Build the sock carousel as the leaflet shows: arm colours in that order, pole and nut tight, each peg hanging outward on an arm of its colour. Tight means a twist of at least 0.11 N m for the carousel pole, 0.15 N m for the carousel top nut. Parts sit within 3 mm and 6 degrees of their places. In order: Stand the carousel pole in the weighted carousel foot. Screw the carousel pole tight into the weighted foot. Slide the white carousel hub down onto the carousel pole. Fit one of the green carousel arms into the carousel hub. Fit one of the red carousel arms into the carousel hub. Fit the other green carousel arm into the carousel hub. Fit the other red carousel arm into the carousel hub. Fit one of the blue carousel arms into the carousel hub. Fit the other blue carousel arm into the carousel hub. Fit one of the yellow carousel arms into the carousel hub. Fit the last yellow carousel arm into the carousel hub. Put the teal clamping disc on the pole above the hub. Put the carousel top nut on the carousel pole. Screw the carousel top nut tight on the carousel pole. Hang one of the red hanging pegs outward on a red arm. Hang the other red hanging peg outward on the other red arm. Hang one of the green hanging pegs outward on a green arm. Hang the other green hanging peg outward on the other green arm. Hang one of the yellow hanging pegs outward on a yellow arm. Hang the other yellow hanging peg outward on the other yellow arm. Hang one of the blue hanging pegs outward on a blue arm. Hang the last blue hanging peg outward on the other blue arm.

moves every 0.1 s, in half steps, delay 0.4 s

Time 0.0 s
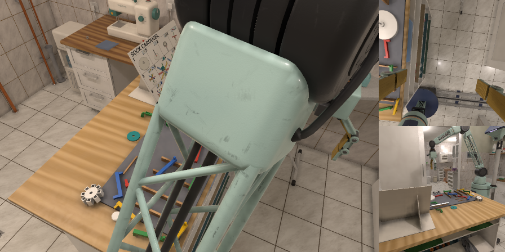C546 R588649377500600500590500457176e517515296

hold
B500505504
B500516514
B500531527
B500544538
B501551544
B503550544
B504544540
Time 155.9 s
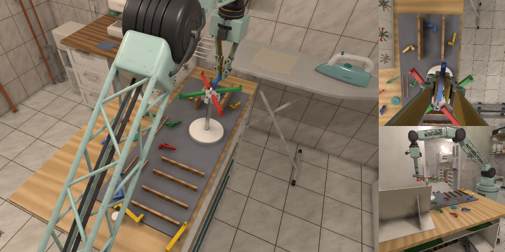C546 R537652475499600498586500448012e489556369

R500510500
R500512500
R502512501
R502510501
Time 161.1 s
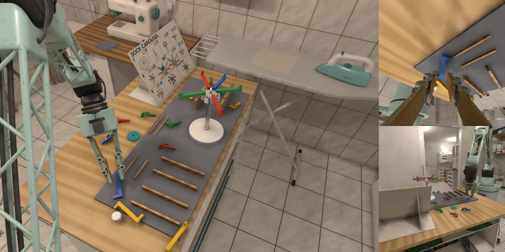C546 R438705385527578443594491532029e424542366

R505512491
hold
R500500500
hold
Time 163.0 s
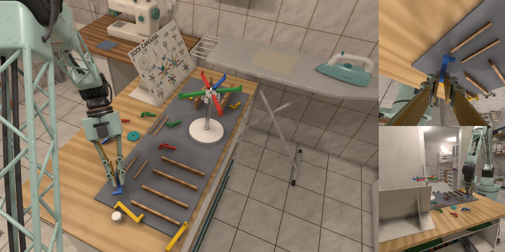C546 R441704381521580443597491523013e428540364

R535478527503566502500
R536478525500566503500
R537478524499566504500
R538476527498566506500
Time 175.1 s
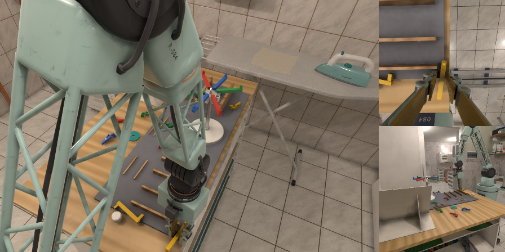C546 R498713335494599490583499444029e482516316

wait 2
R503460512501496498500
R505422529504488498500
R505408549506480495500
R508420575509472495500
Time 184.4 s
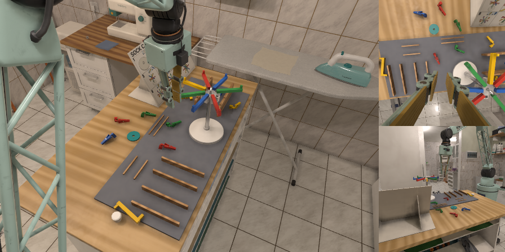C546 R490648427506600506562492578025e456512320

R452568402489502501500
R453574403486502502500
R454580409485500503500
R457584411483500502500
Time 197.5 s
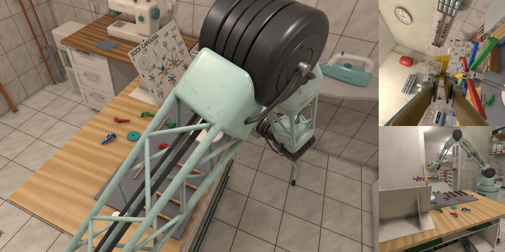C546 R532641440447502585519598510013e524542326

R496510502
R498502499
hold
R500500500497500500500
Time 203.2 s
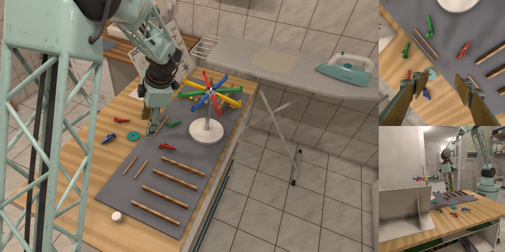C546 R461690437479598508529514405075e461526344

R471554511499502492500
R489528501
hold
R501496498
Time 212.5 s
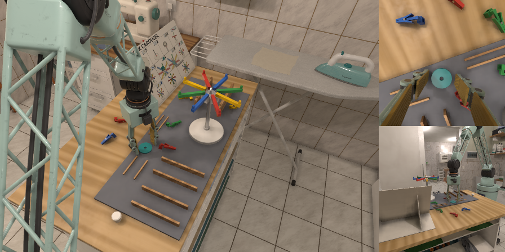C546 R459714429500600500579500561075e450535358

R500500500500500500460
R500500500500500500490
R500500500500500500490
R499500502500500500490
hold
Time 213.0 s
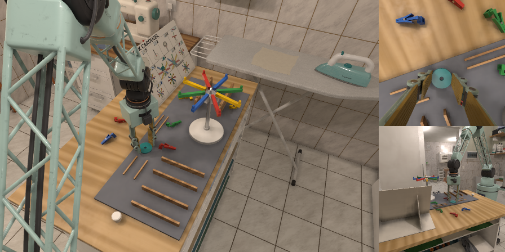C546 R459714429500600500579500561055e450535358

R500500500
hold
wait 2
R506460502
R512420504501498498500
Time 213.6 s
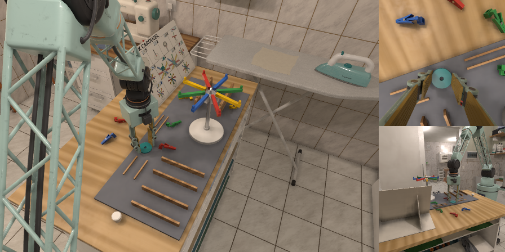C546 R458714429500600500579500562054e450535358

R525400504501498496500
R537406508502498491500
R548398507500502490500
R554388506501506488500
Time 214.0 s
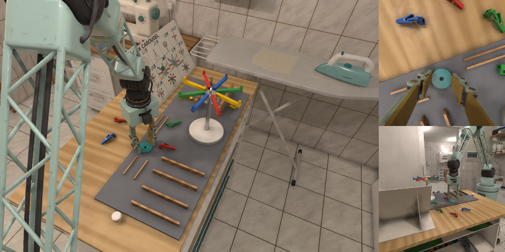C546 R459711430500600500579500562054e450534356

R559388505500514490500
R562388502502520491500
R568392504503530492500
R572396508505540496500
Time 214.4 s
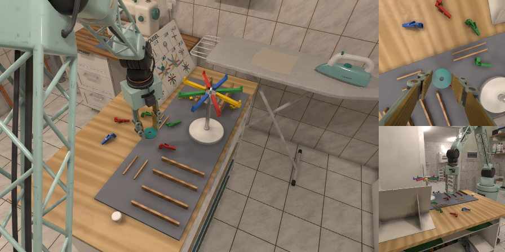C546 R466689431504600503578495562054e450524343

R577408519504550501500
R582418531505558504500
R589434546505562506500
R594452555505560509500
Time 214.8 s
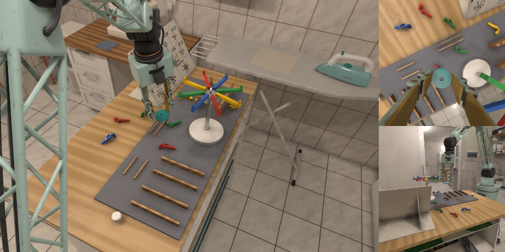C546 R479664432510599504586489549054e452517330

R600470567506558512500
R603484570504552511500
R598500563501544508500
R588516553498538506500
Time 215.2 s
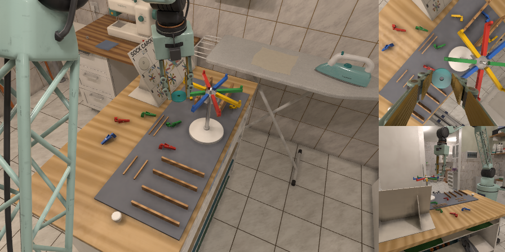C546 R496645438508600504599492510054e459517329

R563536536496528502500
R534548519496516499500
R514536505498508496500
hold
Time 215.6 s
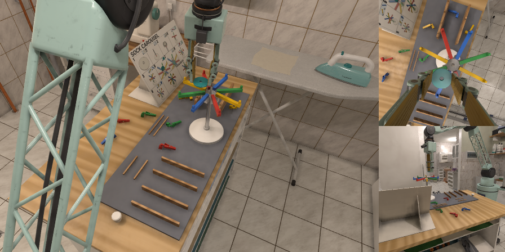C546 R517640452499600503596501471054e474528343

hold
hold
R502502501
hold
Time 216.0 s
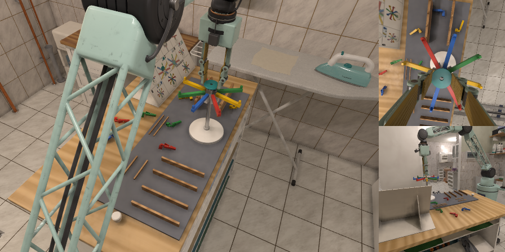C546 R526648457498600499590502457054e481537352

R500502500502500501500
R501504498503500502500
R501506498
R503510500500500503500
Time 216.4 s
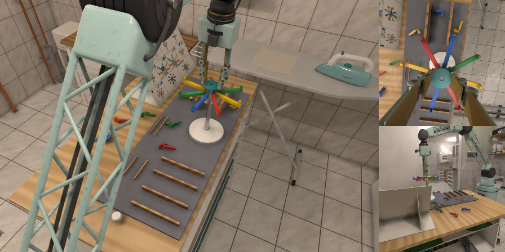C546 R526648457499600500590501457054e480536352

R500510500
R500510500
R499510502
R499510502
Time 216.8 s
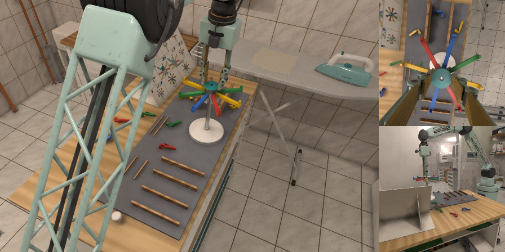C546 R527649457498600501590502457054e481536351

R500510500
R500510500
R500510500
R500510500
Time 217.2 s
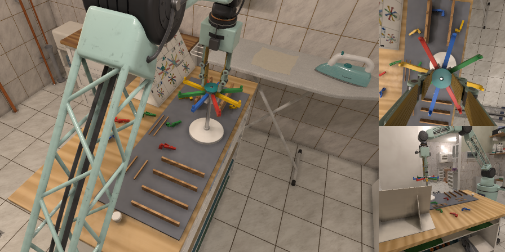C546 R527651456497600501590503457054e481537352

R500510500
hold
R500500500
hold
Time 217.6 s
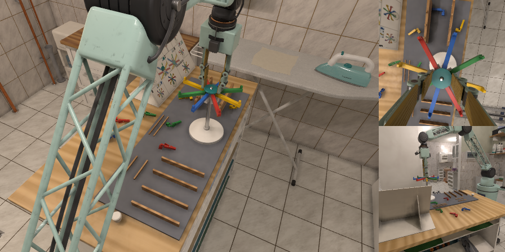C546 R527653457497600501590503457054e482537352

hold
hold
hold
hold
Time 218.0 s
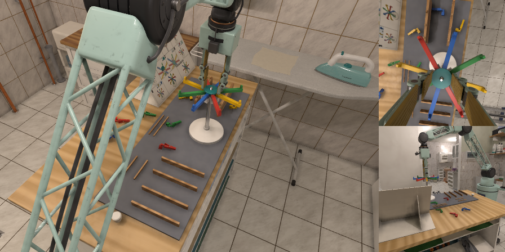C546 R527654457497600501590503457054e481537352

R500500500500500500517
hold
hold
hold
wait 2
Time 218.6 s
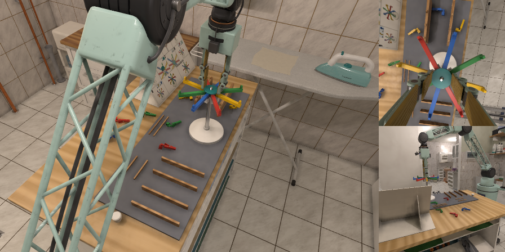C546 R527654457497600501590503457054e482537352

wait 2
R492476491
R480456477
R463462453499502502500
R447492434495502504500
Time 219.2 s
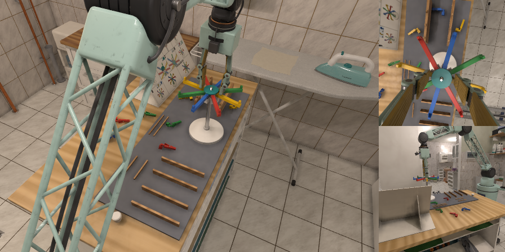C546 R527654457497600501590503457071e482537352

R437524418494502505500
R429540409494504505500
R428550407494504505500
R425552407494502505500
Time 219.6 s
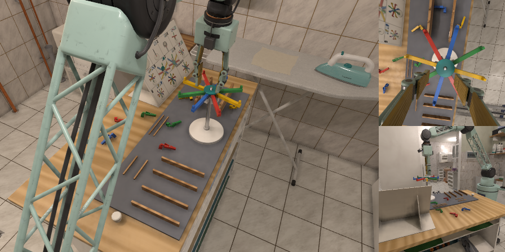C546 R521648450497600501590503456071e478532346

R425550407494502505500
R427550405492502504500
R427550405
R425552407494502505500
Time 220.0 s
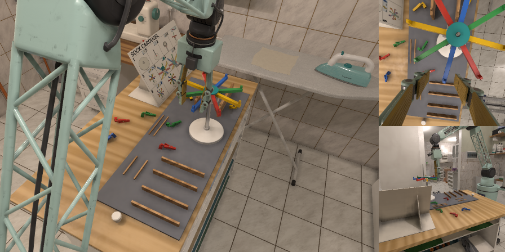C546 R506657430494600498589504454071e470522335

R427550405494502505500
R427552408
R426552410493500502500
R427552408492500504500
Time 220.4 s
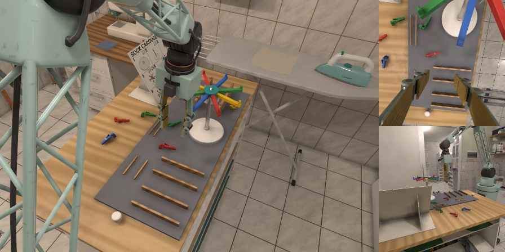C546 R489668409493600496588504453071e463515324

R427550408492498504500
R427550405492496504500
R427552408492496504500
R429550409493496502500
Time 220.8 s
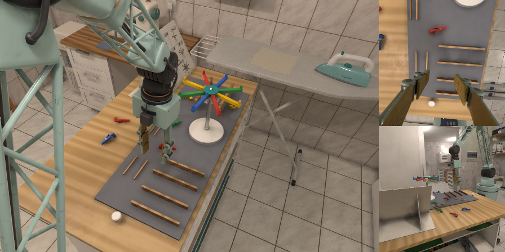C546 R473680389492599493588504452071e457511317

R432546415493494502500
R441544426493494502500
R457548444492496504500
R474548462495498504500
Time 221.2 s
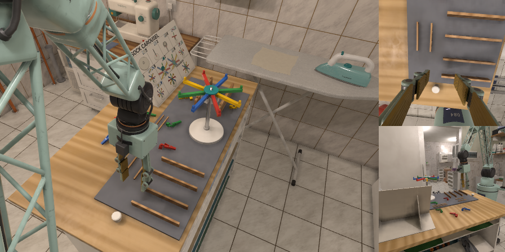C546 R457692368492599489589502454071e451509314

R491532483
R498510493
hold
R500500503499500502500
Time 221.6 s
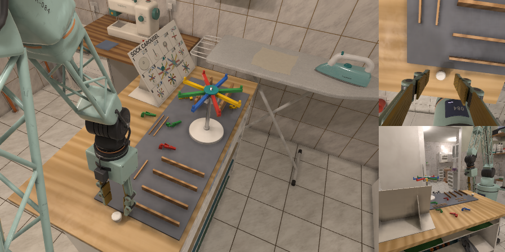C546 R446702354493599485590500457071e446510317

R499500502499500502478
hold
hold
hold
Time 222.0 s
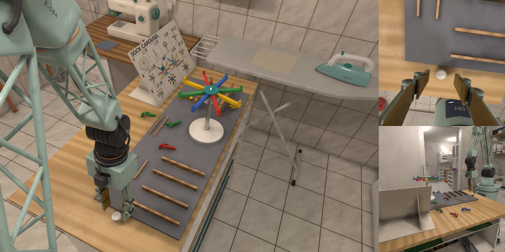C546 R445705352492599485591501458071e446512321

R500504500
R498520499
R495538496500500497500
R495540496
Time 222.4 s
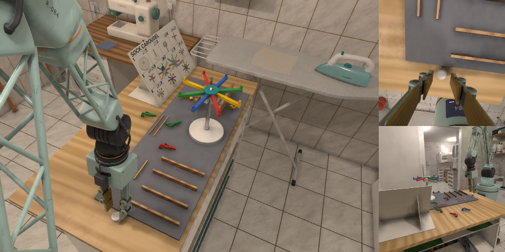C546 R445705352491598484591501457049e446512322

R496530495
R498516496
hold
hold
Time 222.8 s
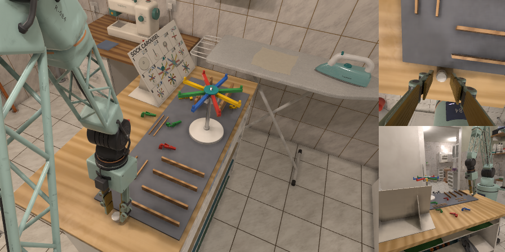C546 R445709352492598484590500457049e446515327

hold
R500500500500500500460
R500500500500500500460
R500500500500500500460
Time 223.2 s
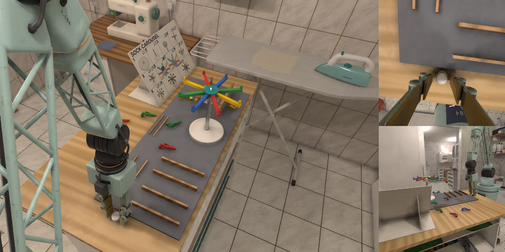C546 R444714351493598484591500458049e446517332

R500500500500500500460
R500500500500500500467
hold
hold
hold
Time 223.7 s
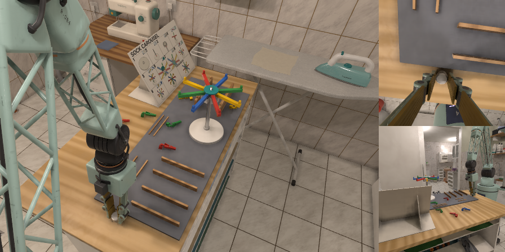C546 R444713351493598484591500458033e446517332

R507462511504494501500
R516426522506486502500
R527412536513474503500
R540424556517462501500
R551418565518454499500
R558414572521448499500
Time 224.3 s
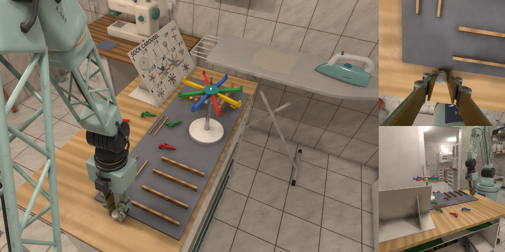C546 R445708353493599486592501461033e446515328

R561410575522444494500
R562410576520444490500
R563414579517442488500
R563420582515438487500
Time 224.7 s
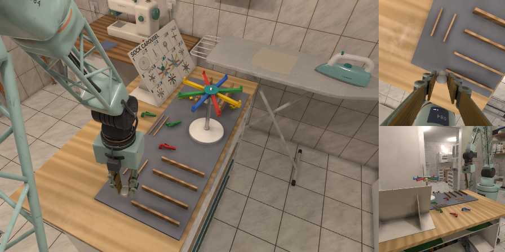C546 R454690365493600497599506490033e447507307

R564424585514438485500
R565426583512438484500
R566432581511436483500
R566440581508438483500
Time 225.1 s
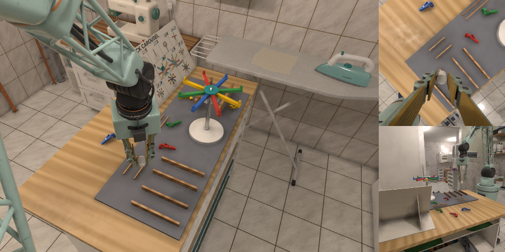C546 R467670381497600508594500534033e448503295

R563450582505438484500
R565458583502436481500
R566464581502436481500
R564470580501438483500
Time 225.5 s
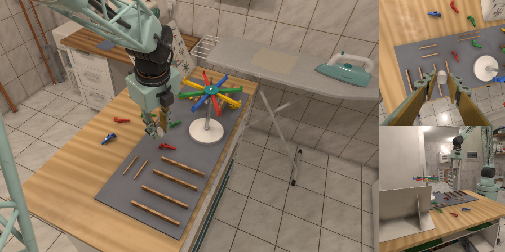C546 R481654399501599514567489574033e450503294

R563476582499438484500
R565482583498436483500
R566488581498436483500
R564494580498438483500
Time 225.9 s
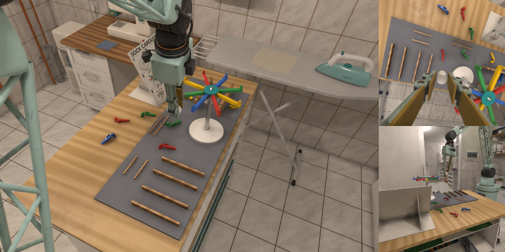C546 R495645416504599515524484596033e455506304

R563498582497436485500
R562502581495436484500
R559504574497442485500
R553506566497450488500
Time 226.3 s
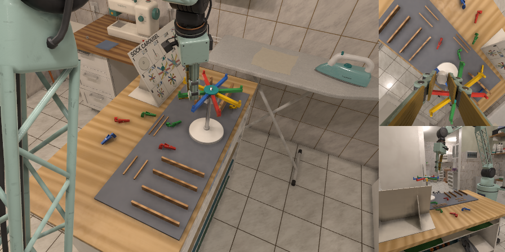C546 R507641432506599514481487597033e462512318

R539518548499464489500
R525532530501478493500
R511522511502488494500
R503508502502496497500
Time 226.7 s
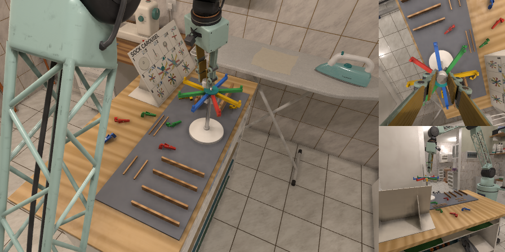C546 R521641450509599512434497575033e469522334

hold
R500500500
hold
R500502500
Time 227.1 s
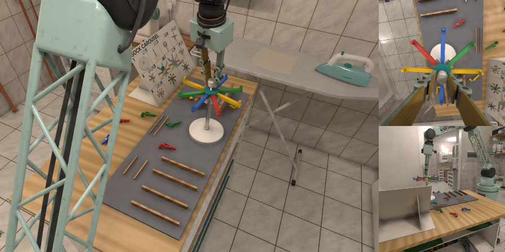C546 R526646456511599513424501565033e473527341

R500506500502500501500
R500510500
R500510500
R499510502
R500510500
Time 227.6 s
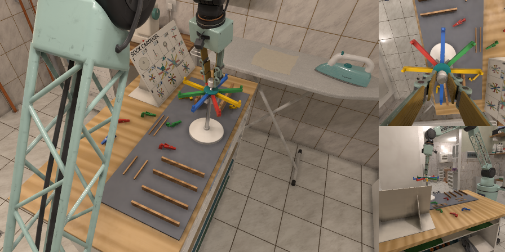C546 R525645456512598513424500565033e472526340

R500514500
R500500500
hold
hold
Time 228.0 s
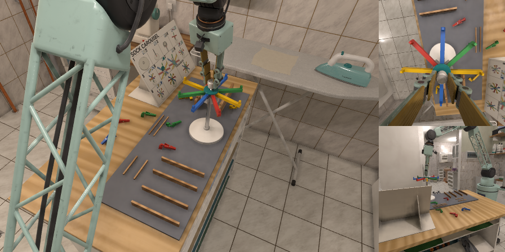C546 R525647456511598514424500565033e473526340

hold
hold
hold
R500494500
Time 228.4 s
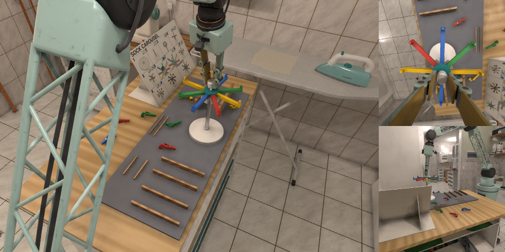C546 R525647455511598514424500565033e473526340

R500490500
R500490500
hold
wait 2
R500502500
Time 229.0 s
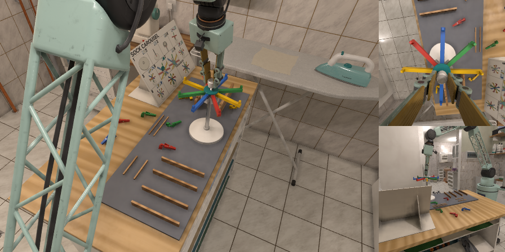C546 R525646455511598514424500565033e472526340

hold
R500506500
R500508500502500501500
R500510500
R500508500
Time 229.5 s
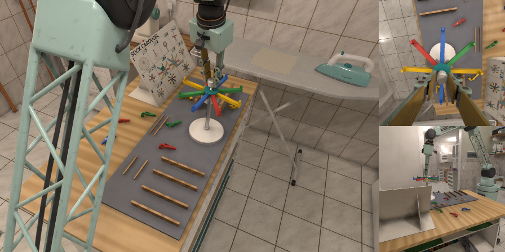C546 R525646456511598514424500565033e473526340

R500512500
R500500500
hold
hold
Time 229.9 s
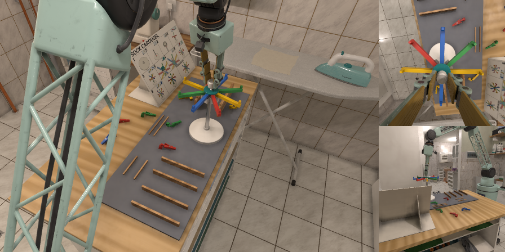C546 R525647456511598514424499565033e473526340

hold
hold
hold
R500494500
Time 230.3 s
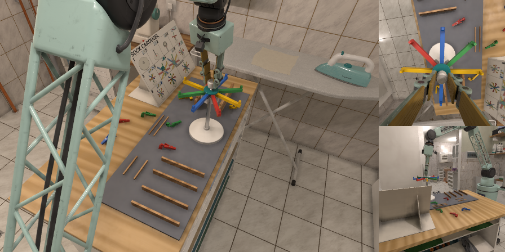C546 R525647456511598515424499565033e473526340

R500488500
hold
hold
hold
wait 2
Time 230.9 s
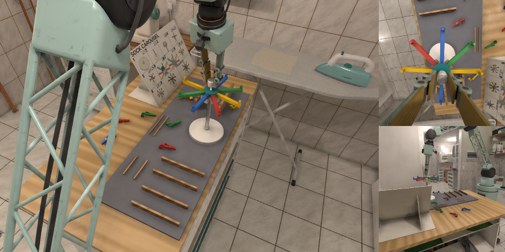C546 R525645456511598515424499565033e473526340

hold
R500502500
R500506500
R500510500
R500510500
R500510500
R500500500
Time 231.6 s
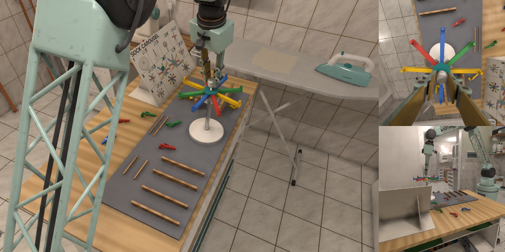C546 R525646456511598515424499565033e473526340

hold
hold
hold
hold
